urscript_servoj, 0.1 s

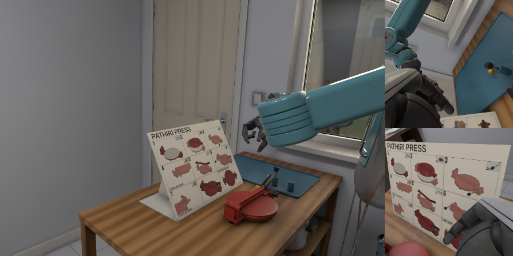R joints 48 28 -43 81 77 -66 40, 511 -67 213, -40 68 -62, 91 23 -34, 15, tips 15 26 124, 15 67 125, 6 43 74. L joints 66 39 -84 119 36 -45 7, 441 24 219, 47 -6 -88, -20 96 -17, 18, tips 15 -24 124, 15 -72 126, 6 -44 74. Torso joints 459. Base. Camera 125 905 466, 57 -80 -21, -81 -59 4
servoj([0.8426, 0.4816, -0.7568, 1.4053, 1.3517, -1.1543, 0.6938]) # right
rq_move(216) # right
set_thumb([0.015, 0.026, 0.124]) # right
set_index([0.015, 0.067, 0.125]) # right
set_middle([0.006, 0.043, 0.074]) # right
servoj([1.1477, 0.6816, -1.4679, 2.0763, 0.6218, -0.7787, 0.1180]) # left
rq_move(207) # left
set_thumb([0.015, -0.024, 0.124]) # left
set_index([0.015, -0.072, 0.126]) # left
set_middle([0.006, -0.044, 0.074]) # left
set_torso([0.459])
set_base([0.000, 0.000, 0.0000])

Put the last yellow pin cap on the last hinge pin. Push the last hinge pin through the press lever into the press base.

servoj([0.7025, 0.5738, -0.6782, 1.4452, 1.4522, -1.0032, 0.6138]) # right
rq_move(213) # right
set_thumb([0.015, 0.026, 0.125]) # right
set_index([0.015, 0.069, 0.125]) # right
servoj([1.1700, 0.5597, -1.5530, 1.9825, 0.6555, -0.7277, -0.0105]) # left
set_base([0.000, 0.000, 0.0003])
